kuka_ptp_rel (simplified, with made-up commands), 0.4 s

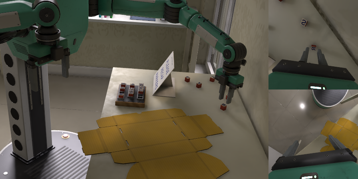R joints 127 69 -109 119 -71 98 -131, 459 -351 275, 0 0 -100, 0 100 0, 110. L joints 92 28 -108 52 102 -78 -88, 779 307 51, 0 0 -100, 94 -34 0, 31. Torso joints 533. Base. Camera 1194 -988 754, -50 73 -47, 81 58 6

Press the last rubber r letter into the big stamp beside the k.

L: PTP_REL {A1 -1.44, A2 -0.61, A3 0.20, A4 -1.29, A5 -0.32, A6 0.80, A7 1.42}
